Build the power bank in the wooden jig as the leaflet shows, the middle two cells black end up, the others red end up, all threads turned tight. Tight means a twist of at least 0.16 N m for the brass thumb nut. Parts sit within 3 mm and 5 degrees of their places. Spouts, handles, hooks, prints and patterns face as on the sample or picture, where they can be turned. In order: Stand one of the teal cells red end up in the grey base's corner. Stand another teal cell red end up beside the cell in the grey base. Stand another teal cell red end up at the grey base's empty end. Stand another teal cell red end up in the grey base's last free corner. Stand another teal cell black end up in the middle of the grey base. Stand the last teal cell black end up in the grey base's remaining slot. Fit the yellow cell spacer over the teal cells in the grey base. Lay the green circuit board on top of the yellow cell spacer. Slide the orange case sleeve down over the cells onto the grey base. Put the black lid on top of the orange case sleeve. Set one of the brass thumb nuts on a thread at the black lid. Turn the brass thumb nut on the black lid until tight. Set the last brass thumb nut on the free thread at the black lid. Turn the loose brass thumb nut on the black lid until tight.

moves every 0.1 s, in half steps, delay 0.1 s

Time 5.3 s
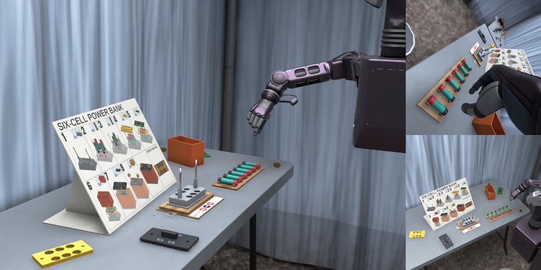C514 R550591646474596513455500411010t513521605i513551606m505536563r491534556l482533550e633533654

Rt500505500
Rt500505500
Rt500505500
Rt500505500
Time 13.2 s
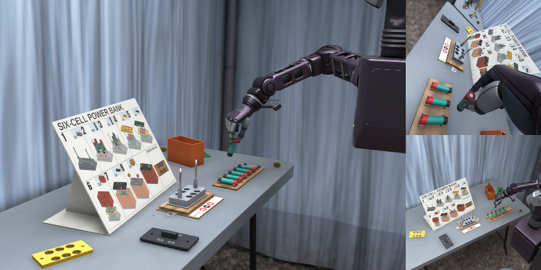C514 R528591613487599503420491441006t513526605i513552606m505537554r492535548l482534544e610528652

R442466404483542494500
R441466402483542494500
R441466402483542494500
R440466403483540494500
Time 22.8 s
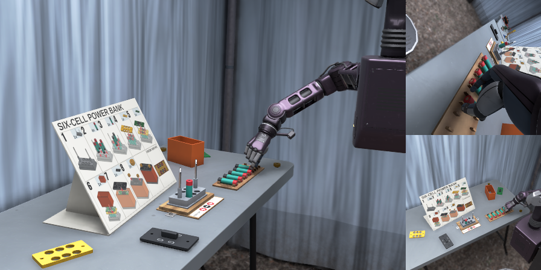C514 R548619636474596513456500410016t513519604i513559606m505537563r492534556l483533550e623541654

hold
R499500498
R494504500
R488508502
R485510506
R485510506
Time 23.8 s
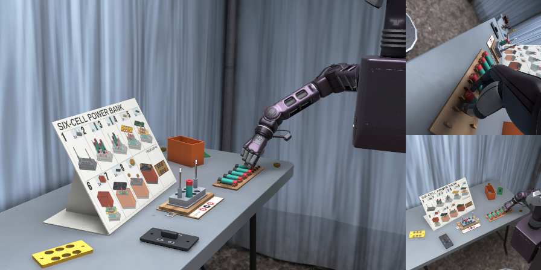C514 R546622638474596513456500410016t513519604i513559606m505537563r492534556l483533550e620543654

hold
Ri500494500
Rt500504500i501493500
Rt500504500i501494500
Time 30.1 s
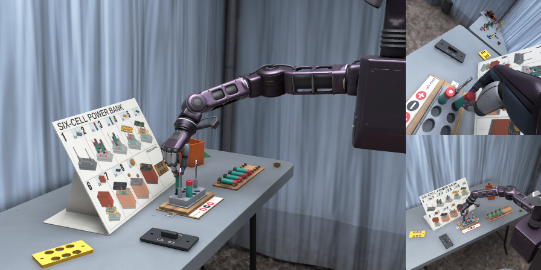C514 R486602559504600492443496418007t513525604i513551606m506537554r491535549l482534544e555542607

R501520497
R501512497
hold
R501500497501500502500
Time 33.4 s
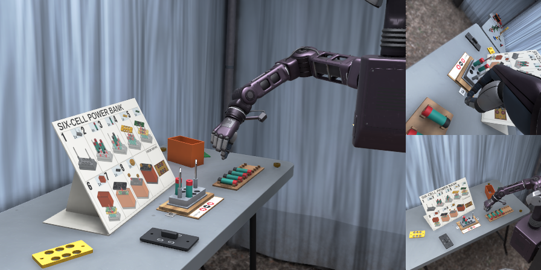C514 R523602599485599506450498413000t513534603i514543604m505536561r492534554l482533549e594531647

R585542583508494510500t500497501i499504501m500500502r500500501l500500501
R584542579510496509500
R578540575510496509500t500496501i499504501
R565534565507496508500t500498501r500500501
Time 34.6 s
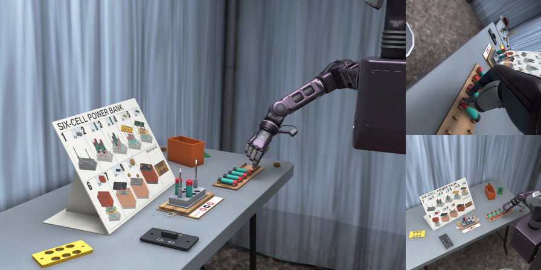C514 R548615625474596513456500410000t513531605i514547605m505536563r492534555l482533550e623539654

R499514498500494500500
R497526499500488500500
R493528503500488500500
R485516506500492500500
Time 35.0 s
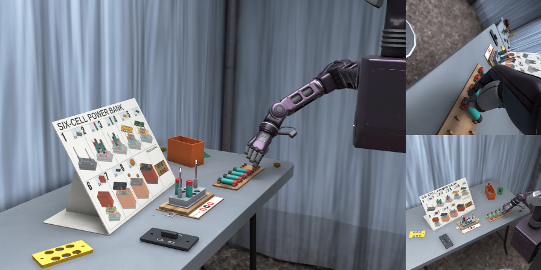C514 R547618625473596512460500408000t513531605i514547605m505536563r492534555l482533550e621541654

R481506507
R481502505t500494500i499506500
R488500502t500489500i499512500
hold
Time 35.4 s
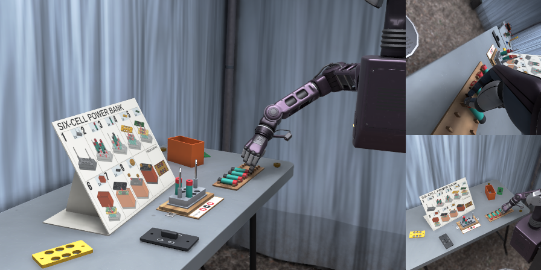C514 R544619627473596511462500407000t513530605i514548605m505537563r492534555l482533550e618542654

Rt500493500
hold
hold
R499500498
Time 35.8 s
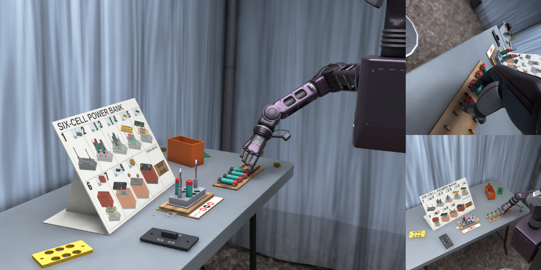C514 R544619627473596511462500408015t513520605i513559605m505537563r492534555l482533550e618542654

R494504500
R488508502
R485510506
R485508506
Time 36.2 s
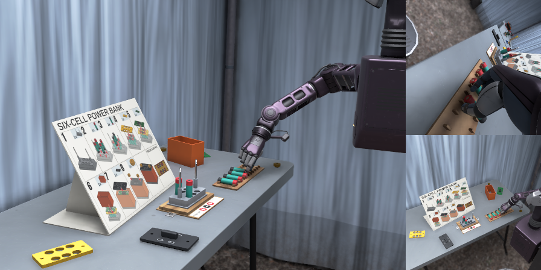C514 R542621627473596511462500408016t513520605i513559605m505537563r492534555l482533550e616543653

R490506502
hold
hold
Rt500507500i500496500
hold
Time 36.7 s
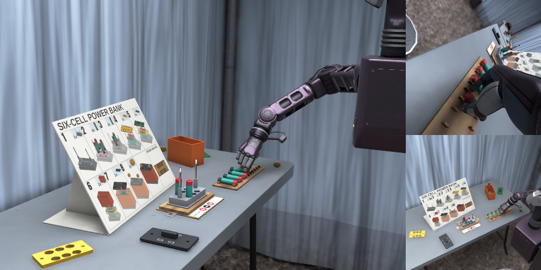C514 R541622628473596511462500407016t513519605i513559605m505537563r492534555l482533550e614544653

Ri500496500
Rt500506500i500495500
Rt500505500
Rt500502499i500499499
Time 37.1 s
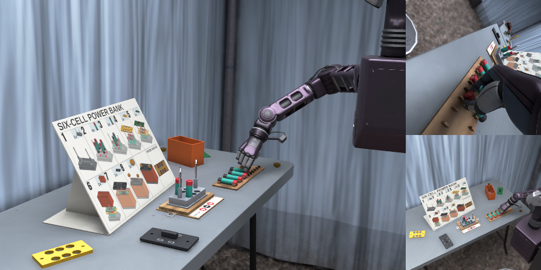C514 R541622628473596511462500408007t512526605i513555606m505537563r492534555l482533550e614544653

Rt500502499i500498499m500500499r500500499l500500499
Rm500500498
Rr500500498
Rm500500498l501500499
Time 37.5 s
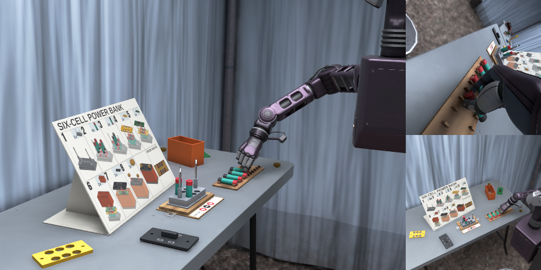C514 R541622628473596511462500408007t512526605i513555605m505537562r492534554l482533549e614544653

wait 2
R499488498e503492501
R500476500e505484502
R500466500e510482503
R497464499e510482503
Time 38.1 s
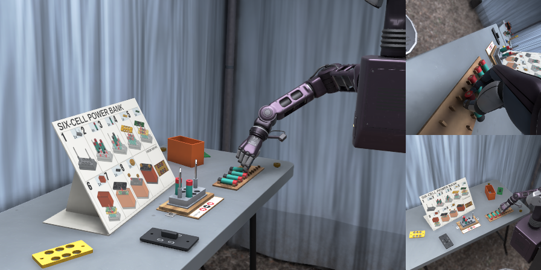C514 R541620628473596511462500408007t512526605i513555605m506537560r492534553l482533548e615543653

R496464500e507486502
R496466500e507488502
R496468500e507488502
R496470500e503488501
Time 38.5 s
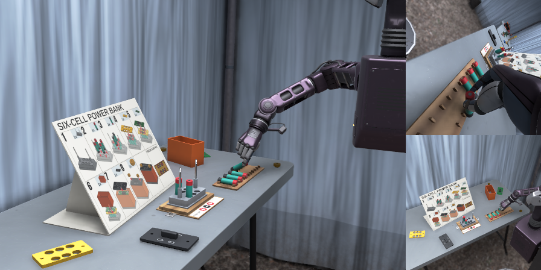C514 R540612628473596511462500408007t512526605i513554605m506537560r492534553l482533548e616539654

R497480499
hold
hold
hold
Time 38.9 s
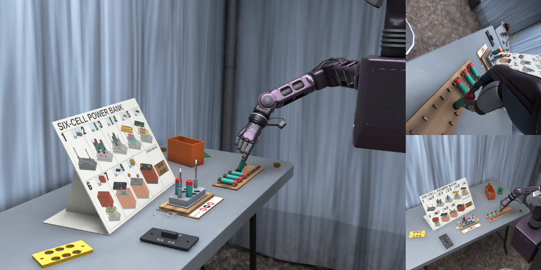C514 R539609629473596511462500408007t512526605i513554605m506537560r492534553l482533548e617538654

R499482496t501507498i501494499m500500499r500500499l500500499
R495462491t501508498m500500497r500500498l500500498
R479444474497500497500i501493498
R461438453495498493500t500508498i501492498m500500497r500500498l500500498
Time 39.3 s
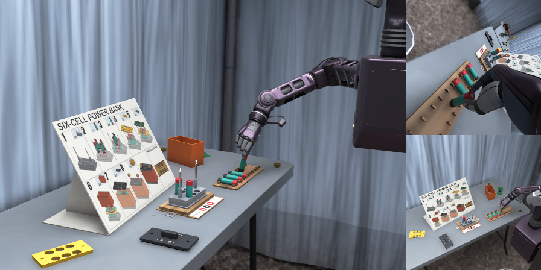C514 R539605628473596511462500408005t513527604i513554605m506537558r492534552l482533547e616536654

R441440430492498490500m500500497r500500498l500500498e431472488
R430444417491500488500e416468481
R425450411491500486500e401468471
R425450411491500486500r500501499l500501499
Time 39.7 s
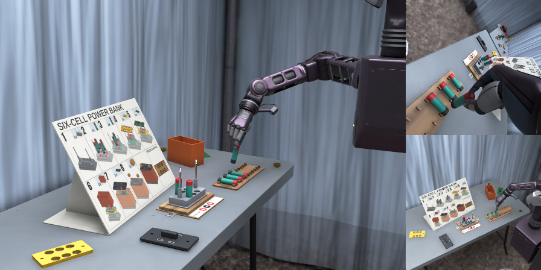C514 R528594615480598506462498407005t512527604i513554605m506537555r492534550l482533545e601530650

R423450410491500486500
R425450411491500486500
R425450409489500487500e408482443
R425450409489500487500t501508498m500501499r499501499e409480434
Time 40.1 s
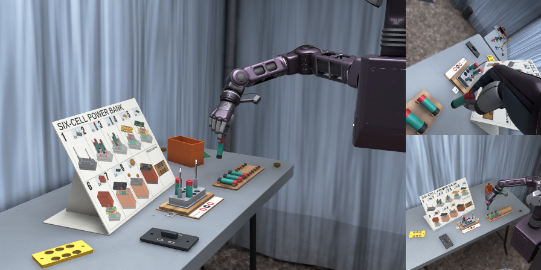C514 R514585598490599500462496408005t512527604i513554605m506537555r492535549l482534544e583527641

R425450411489500487500
R426454413491500488500
R431474415491500488500
R439500423492500490500
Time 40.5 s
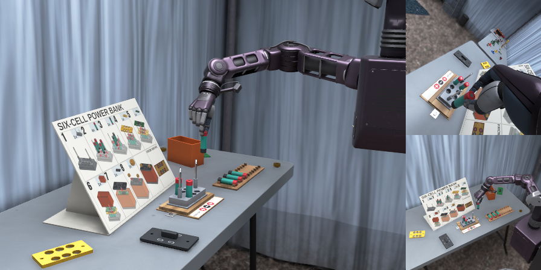C514 R502577583498600493462493408006t512527605i513554605m506538554r491535548l482534544e571525630

R455532444493500492500e448532436
R473554468
R490558485
R497550493
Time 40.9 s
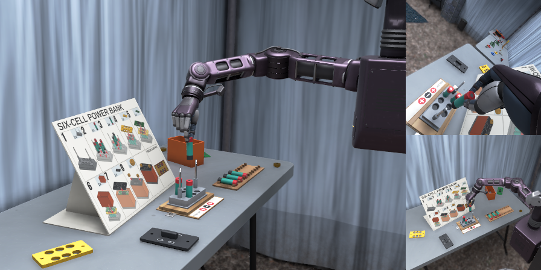C514 R492583571504599489462491408006t512527605i513554605m506538554r491535548l482534544e560532617

R500528496
hold
R502500499
hold
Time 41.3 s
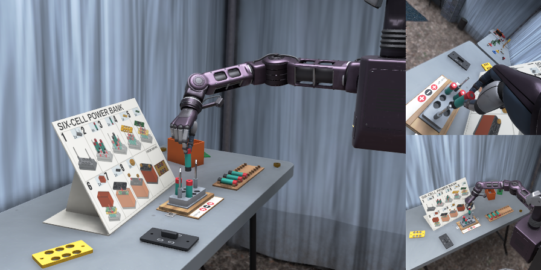C514 R492588571503599489462491408006t512527605i513554605m506538554r491535548l482534544e559534616

hold
hold
R500512496503500507500
R502528495505500513500
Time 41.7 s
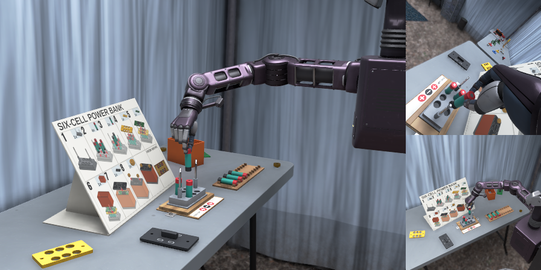C514 R492588571503599489462491408006t512527605i513554605m506538554r491535548l482534544e559534616

R503546497
R504554499502500506500
R502552499e495524493
R501542497e495518491
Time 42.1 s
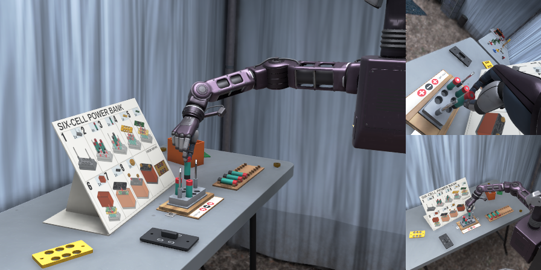C514 R492597571497600491462491408006t512527605i513554605m506538554r491535548l482534544e560540618

R501532497e497516493
R500526496e498522494
R501522497
R501520497
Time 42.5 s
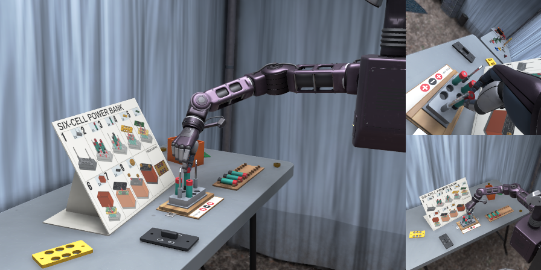C514 R492603571497600491462491408006t512527605i513554605m506538554r491535548l482534544e560542616

hold
R501504497
hold
hold
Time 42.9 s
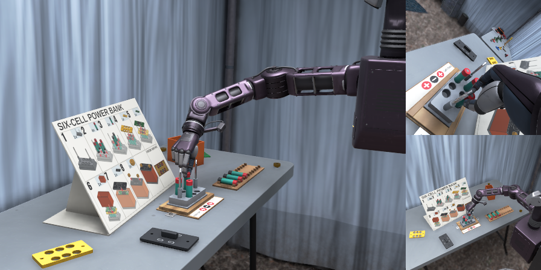C514 R492606571497600491462491408006t512527605i513554605m506538554r491535548l482534544e560544616

Rt501504499i501496499
Rt499500500i500499500
R501496497t500498500i500502500
Rt500496500i500504500
Rt500496500i500504500
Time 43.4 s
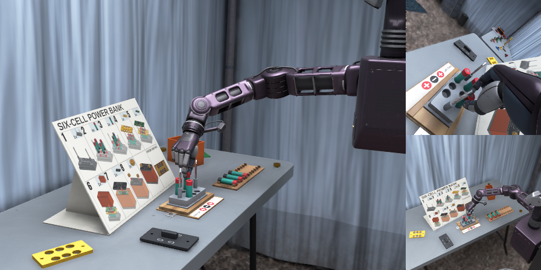C514 R492605571497600491462491408008t512526605i513555606m506538554r491535548l482534544e560544616

Rt500496500
Ri500501500m500499504r500500502l500499503
R501492497i500499500m500500505r500500503
R502476499i500499500m500500505r500499503
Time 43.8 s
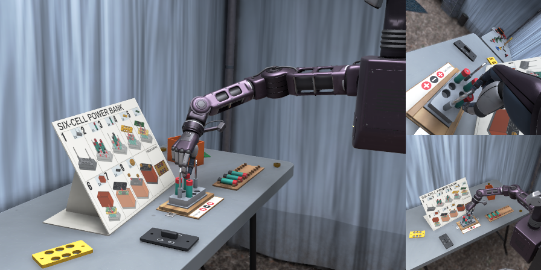C514 R492605571497600491462491408014t512521605i513558606m506537557r491535550l482533546e560544616

R505456502m500500502
R509440507503502501500m500500502r500500502l501500501
R519434516503502503500r500500502l501500501
R533438530504502505500m499500502l501500501e535444547
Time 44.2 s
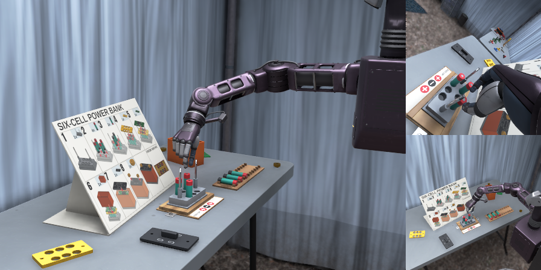C514 R493595572496600493461492408013t512521605i513558606m506537560r491535553l482533548e562537620

R550454547507502506500t501506500i500494500m499499502r500499503l500500502e548444559
R567472564509502507500
R577490573510504509500i500494500
R581500578511504511500t500505500i501494500
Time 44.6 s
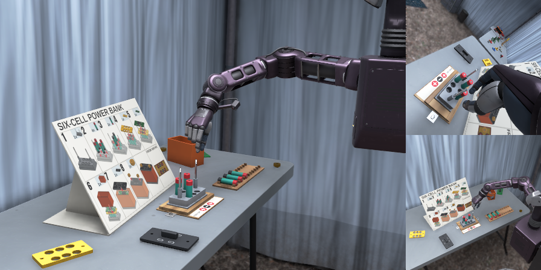C514 R504589584490600498460494408005t513527605i513552606m505536562r491534555l482533550e573528633

R582504580511504511500t500505500e594480567
R582506580511504511500t500505498i501494498e596486560
R581506578511504511500t500501499i500498499e599488552
R582506580511504511500t500501500e604500548
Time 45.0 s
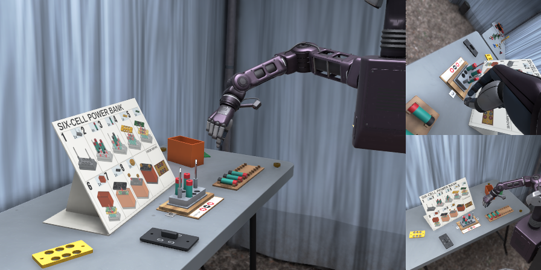C514 R519590600482598505458497409000t513532604i514546604m505536562r491534555l482533550e591525645

R579506577511502511500e603506540
R575506572511502511500e605510533
R561504560509502507500i500501501e588510522
R544502543507502506500e565510514
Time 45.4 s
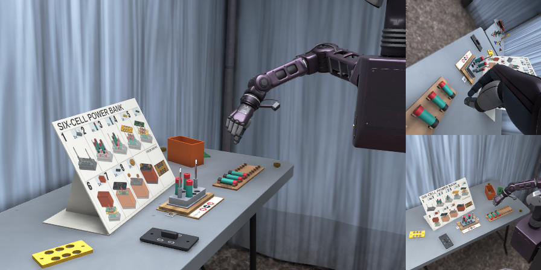C514 R533591615475596511456499410000t513532604i514547605m505536562r491534555l482533550e611527652

R527500526
R512502510
hold
hold
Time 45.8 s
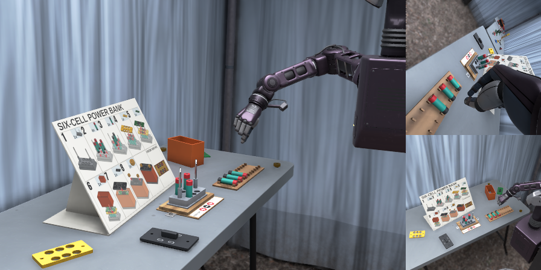C514 R536592619474596512456499410000t513532604i514548606m505536562r491534555l482533550e616528653

hold
R508498493
R519502488
R532532482e526522505
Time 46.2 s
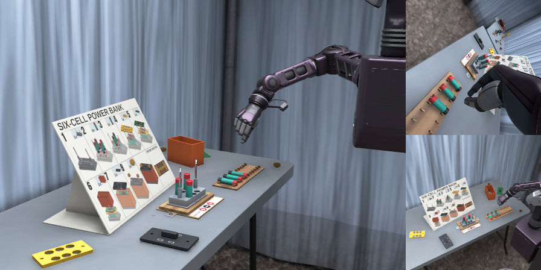C514 R538592618474596513456500410000t513532604i514548606m505536562r491534555l482533550e617528653

R537566479e521540505
R528594485e503548503
R514598491
R503584497
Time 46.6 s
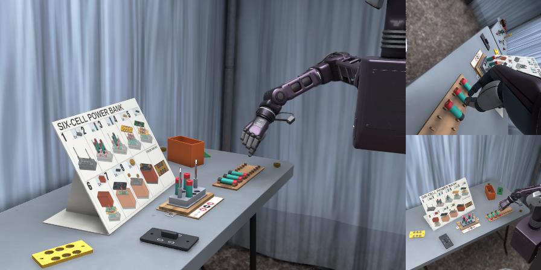C514 R543607615474596512456500410000t513532604i514548606m505536562r491534555l482533550e617535654

R500558496
R501528497
R501510497
hold
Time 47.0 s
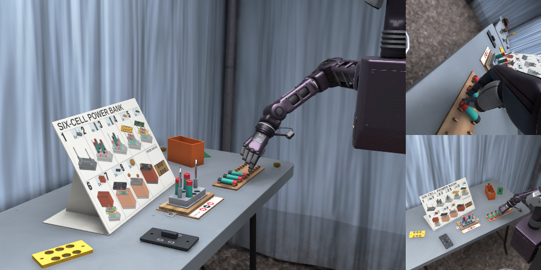C514 R543615615474596513456500410000t513532604i514548606m505536562r491534555l482533550e615538653

hold
hold
R499514498
R496528501502502499500
R491528504
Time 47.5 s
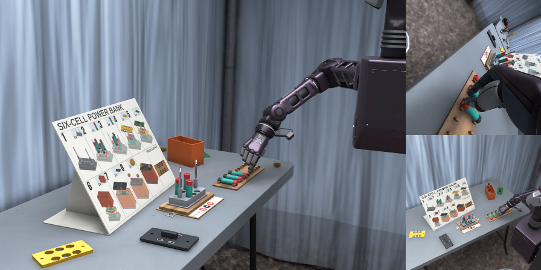C514 R543617615474596513456500410000t513532604i514548606m505536562r491534555l482533550e614539653

R485516506
R481506507
R482502509t500494500i499505500
Rt500488500i499511499
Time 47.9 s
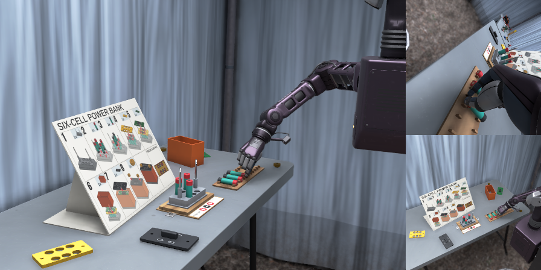C514 R540619617474596513455500411000t513531604i514548606m505536562r491534555l482533550e611541653

R494500502i499513500
Ri499508500
hold
hold
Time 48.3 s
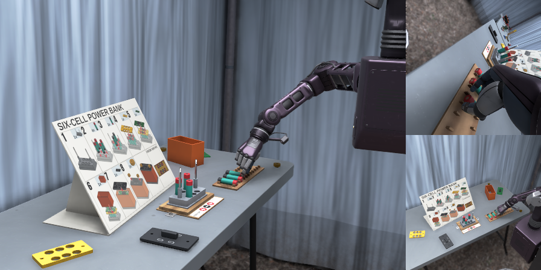C514 R539619618474596513455500411015t513520604i513559605m505536562r491534555l482533550e611541653

hold
R494502500
R489508504
R485510506
R487510505
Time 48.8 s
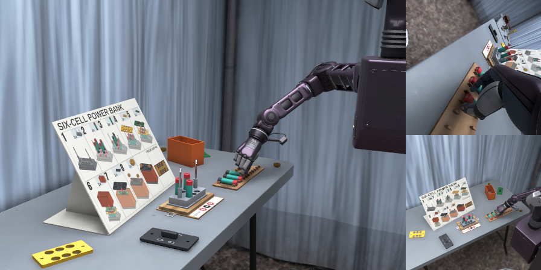C514 R538620618474596513455500411015t513520604i513559605m505536562r491534555l482533550e610542652

R491506504
hold
hold
Rt500505500i500495500
hold
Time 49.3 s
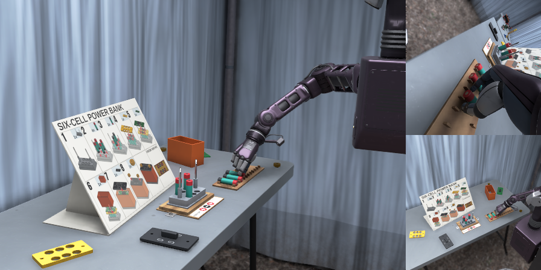C514 R536622619474596513455500411015t513520604i513559605m505536562r491534555l482533550e609543652

Rt500505500i500494500
Rt499504500i500494500
Rt500504500i501494500
Rt500501500i500498500
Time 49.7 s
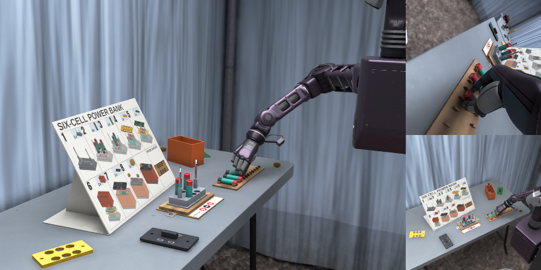C514 R536622619474596513455500411007t513525605i513553606m505536562r491534555l482533550e609543652

R501500497t500502499i500497499r500500499
Rm500500499r500500498l501500499
hold
Rm500500498
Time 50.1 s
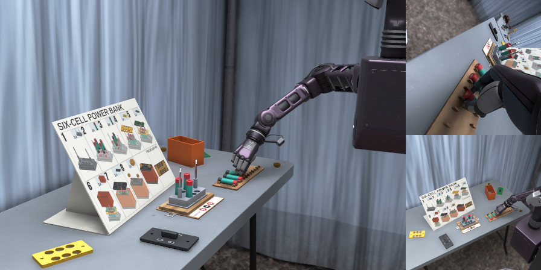C514 R536622619474596513455500411007t513525604i513552606m505536561r491534554l482533549e609543652

hold
hold
R499488498
R499478498
R499470498
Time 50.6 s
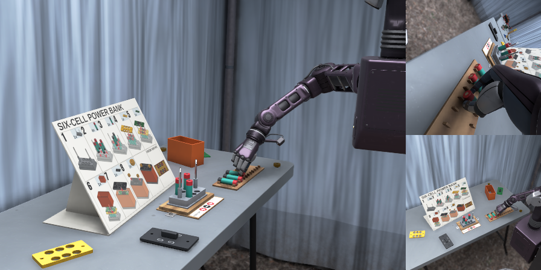C514 R536621619474596513455500411007t513525604i513552606m505536560r491534554l482533549e609543652

R497468499
R497466499e505480502
R496468500
R496470500
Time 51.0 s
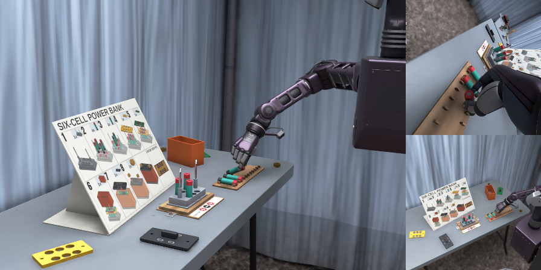C514 R536615619474596513455500411007t513525604i513552606m505536560r491534554l482533549e610540653

R496474501
R498482501
hold
hold
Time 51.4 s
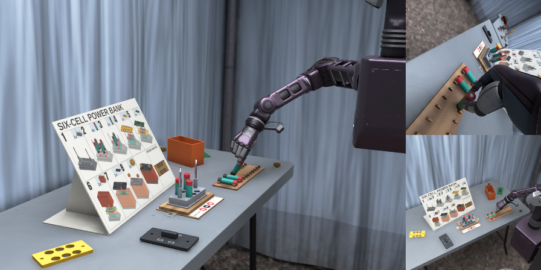C514 R535611620474596513455500411007t513525604i513552606m505536560r491534554l482533549e611538653

hold
R499482496t502507498i501494498m500500499r500501498l500500499
R499462496t502508498i501493498m500500497r500500498l500500498
R495442491500500500500t501509498i501492498r500500498
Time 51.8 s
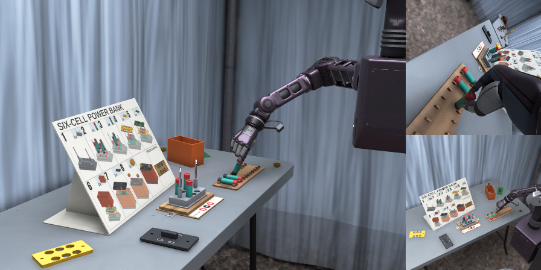C514 R535608620474596513455500411006t514525604i513552605m505537559r491534552l482533548e611537653

R492432484497500497500t500508498r500500498l501500498
R483430472495500493500m500500497r500500498
R472432459495500491500r500500498l500500498e469464492
R457440437493500488500e440462484
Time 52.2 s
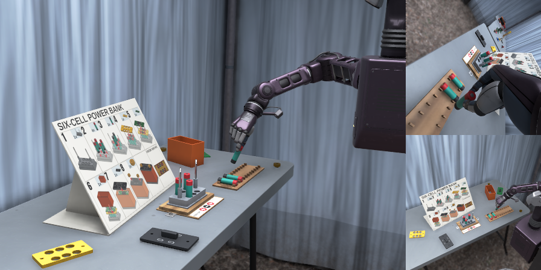C514 R532595615477597511455500411006t513526604i513552606m505537556r492534550l482533546e609532652

R444448421489502483500e417464474
R435460409488502479500
R432466406488502479500m500501499r500501499l500501499
R433470403488502479500
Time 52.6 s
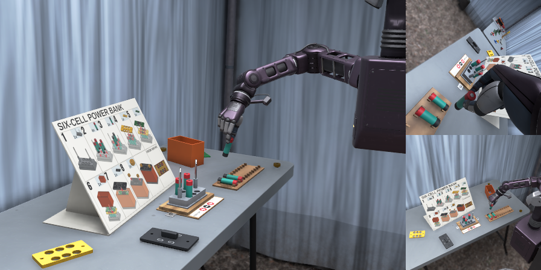C514 R521587599490599504454499411006t513526604i513552606m505537555r492534549l482533545e592526646

R433470403488502479500e403492441
R433470403488502481500e406490433
R433470403487502482500e410496427
R437480408487502482500e418508424
